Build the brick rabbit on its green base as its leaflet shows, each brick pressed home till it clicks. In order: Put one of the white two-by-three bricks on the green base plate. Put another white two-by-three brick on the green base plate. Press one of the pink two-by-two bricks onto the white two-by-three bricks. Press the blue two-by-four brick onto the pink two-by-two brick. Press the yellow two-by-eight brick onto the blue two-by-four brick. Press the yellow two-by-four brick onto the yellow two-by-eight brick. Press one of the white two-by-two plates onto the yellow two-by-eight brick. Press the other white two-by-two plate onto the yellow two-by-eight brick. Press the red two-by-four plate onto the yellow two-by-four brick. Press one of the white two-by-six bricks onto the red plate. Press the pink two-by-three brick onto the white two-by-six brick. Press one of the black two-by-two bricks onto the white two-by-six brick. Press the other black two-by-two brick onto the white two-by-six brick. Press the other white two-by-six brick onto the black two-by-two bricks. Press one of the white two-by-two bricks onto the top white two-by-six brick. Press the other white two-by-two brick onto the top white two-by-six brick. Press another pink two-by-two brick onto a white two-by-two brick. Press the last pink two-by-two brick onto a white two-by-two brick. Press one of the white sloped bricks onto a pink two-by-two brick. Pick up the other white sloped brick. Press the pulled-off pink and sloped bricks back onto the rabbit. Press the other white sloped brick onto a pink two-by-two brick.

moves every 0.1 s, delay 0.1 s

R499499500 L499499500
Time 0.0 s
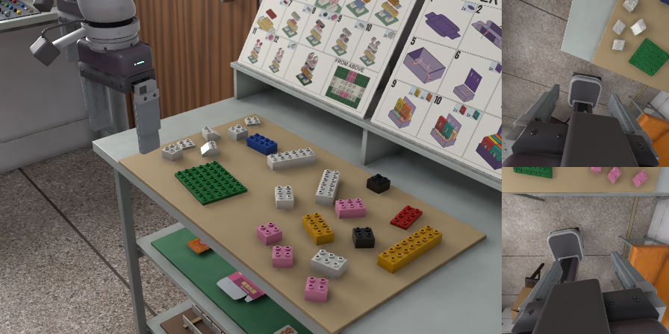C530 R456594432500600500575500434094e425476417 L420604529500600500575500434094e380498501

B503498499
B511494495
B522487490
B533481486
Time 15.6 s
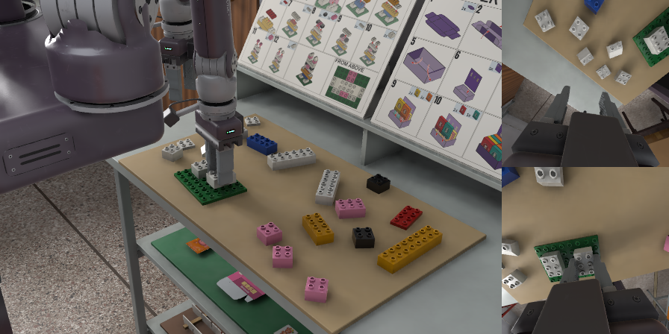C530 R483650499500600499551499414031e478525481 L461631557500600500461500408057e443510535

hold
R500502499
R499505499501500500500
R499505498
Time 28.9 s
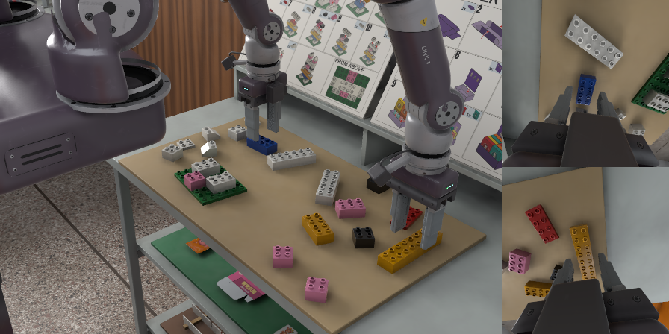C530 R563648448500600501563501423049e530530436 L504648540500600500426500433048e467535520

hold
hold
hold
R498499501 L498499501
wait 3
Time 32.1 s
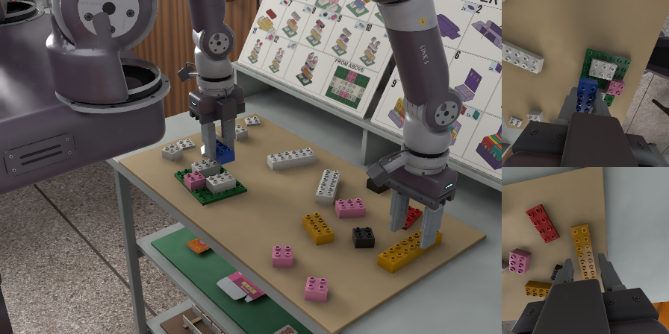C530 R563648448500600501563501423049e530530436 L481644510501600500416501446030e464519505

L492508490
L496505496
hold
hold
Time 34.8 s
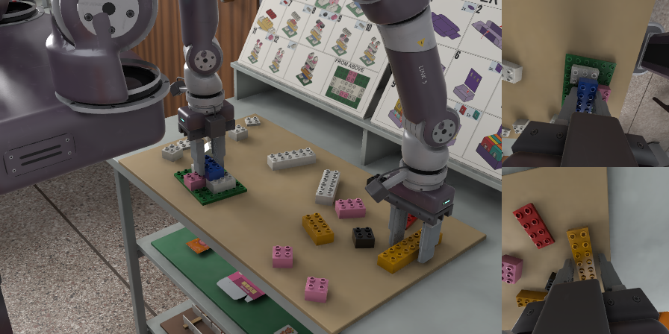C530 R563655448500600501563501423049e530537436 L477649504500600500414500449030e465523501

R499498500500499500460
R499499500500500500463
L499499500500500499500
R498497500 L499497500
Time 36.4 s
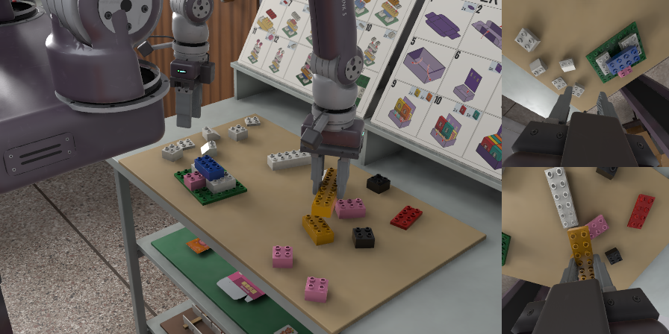C530 R529640471500600500596500473031e512516456 L466633528493600494481493402048e453509520

R452496532500478500500 L486493533504470498500
R452497531500478501500 L486497532504470498500
R452497531501477501500 L488504527504473497500
R452496532501477501500 L491510521504477497500
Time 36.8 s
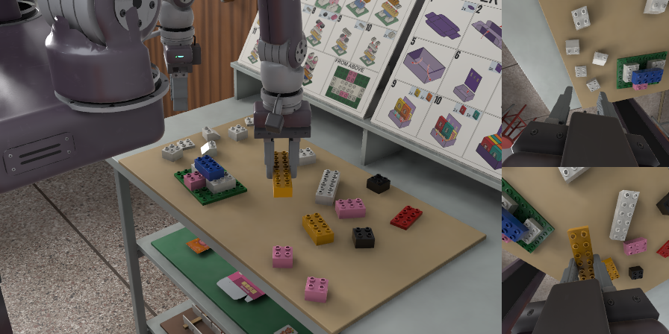C530 R509639484501600500600499505031e497514467 L460630542497600497525498403048e445507528

R453497531500478501500 L495511512503484498500
R454498530500479501500 L498510504501489500500
R458501528501480501500 L499505500
R463504524501483501500
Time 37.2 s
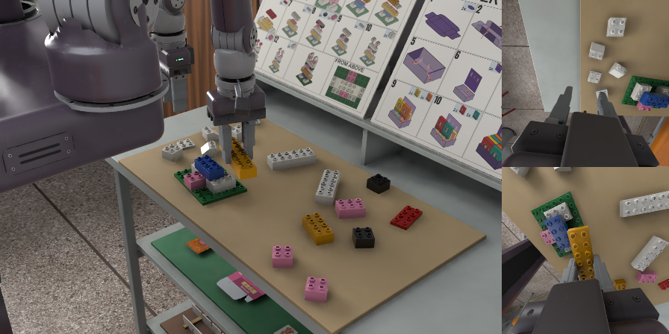C530 R489638497500600500593500536031e481514476 L457635548500600500550500413048e443511533

R474509517501490501500 L500499498
R484511509
R493508504500499500500
hold
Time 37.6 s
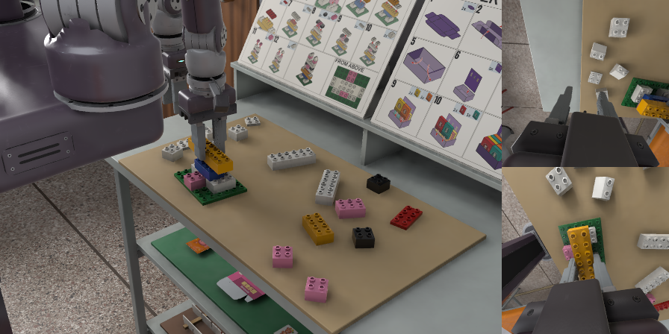C530 R477641505500600500586500551031e473518480 L457635548500600500551500414048e444511533

hold
hold
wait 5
R501499498 L500499498
R501499497 L501499498
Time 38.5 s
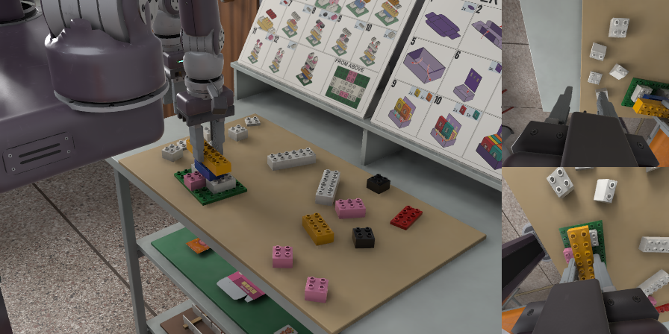C530 R477642505500600500586500551031e472519481 L457635548500600500550500414048e444511533

hold
hold
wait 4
R499502499
R499504498
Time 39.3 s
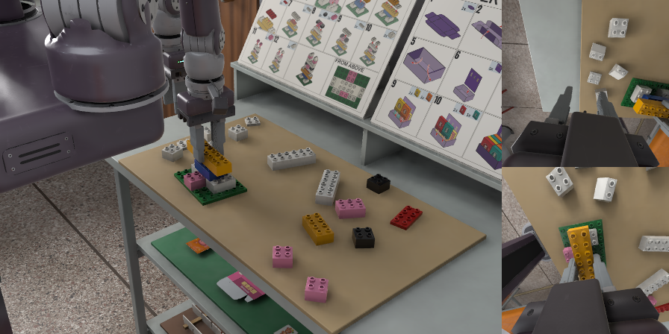C530 R477642505500600500586500551031e472519481 L457635548500600500550500414048e444511533

R501503498
R502501499
R500500500
R499500501
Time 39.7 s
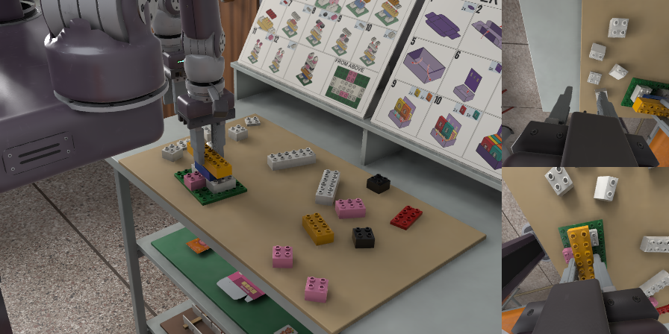C530 R477643505500600500586500551031e473520481 L457635548500600500550500414048e444511533

R498500499
R498501498
R499505497 L499499499
R500510497
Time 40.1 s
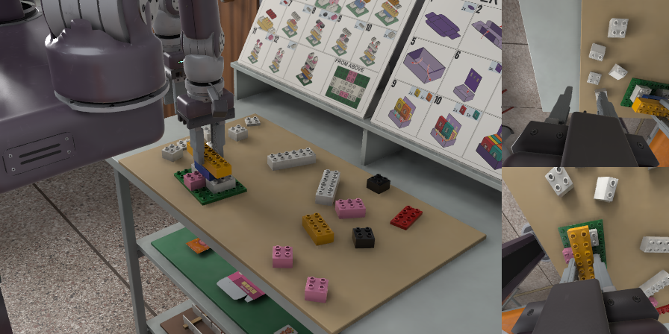C530 R477643505500600500586500551031e472520481 L457635548500600500550500414048e444511533

R500513497
R500512497500500501500
R500507497
R500502498
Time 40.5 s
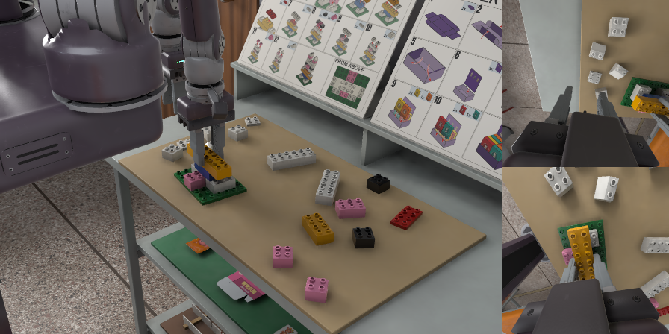C530 R477644505500600501586500551031e473521481 L457635548500600500550500414048e444511533

R500501498
hold
hold
hold
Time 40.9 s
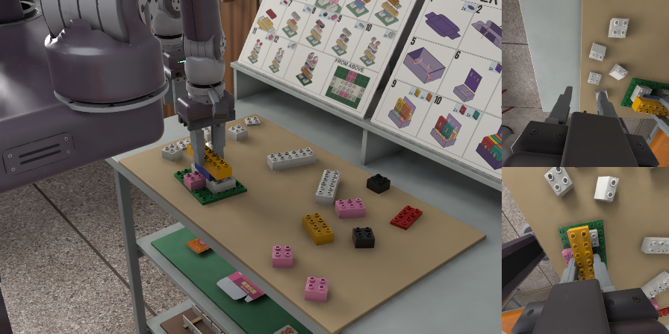C530 R477644505499600501586500551031e473521481 L457635548500600500550500414048e444511533

hold
R499501498500500500518
hold
hold
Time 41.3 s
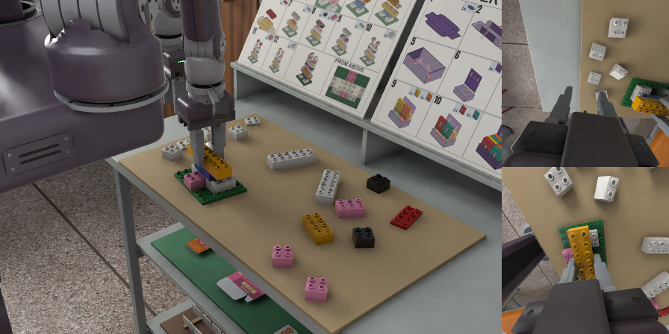C530 R477644505499600500586500551047e473521481 L457635548500600500550500414048e444511533

hold
R500498499
R501490498
R504482496
R513476487499502500500
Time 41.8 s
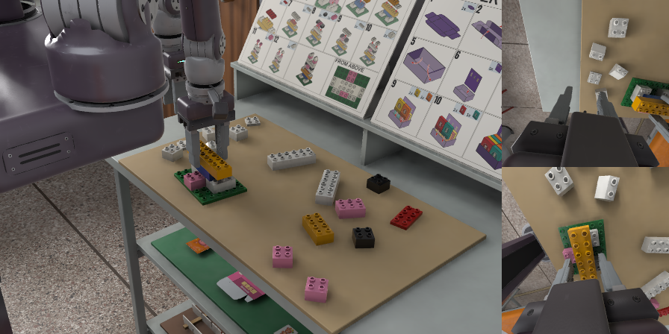C530 R477643505499600500586500551049e473519481 L457635548500600500550500414048e444511533

R522476478498504500500
R532485469497505501500
R538497464495505502500
R540505462494505503500
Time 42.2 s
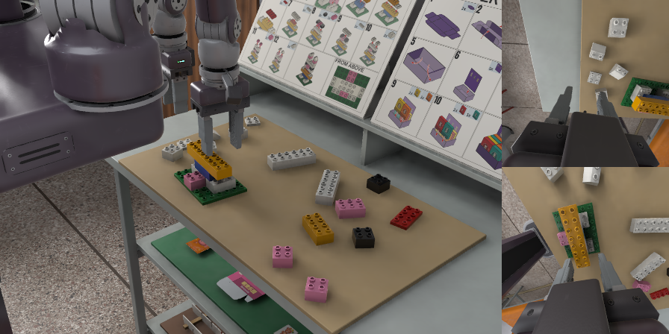C530 R486634497499600498588502547049e480511475 L457635548500600500550500414048e444511533

R539508461495505503500
R539509461496505503500
R540509462497505502500
R540510462499506501500
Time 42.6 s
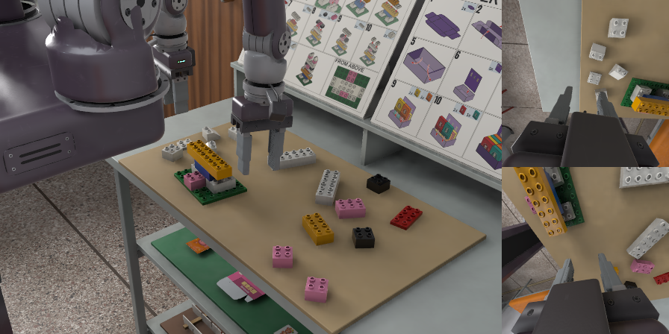C530 R503637481493599492591509540049e496513468 L457635548500600500550500414048e444511533

R540511464501506499500
R536513469505505495500
R531515475508503491500
R521516483505502492500
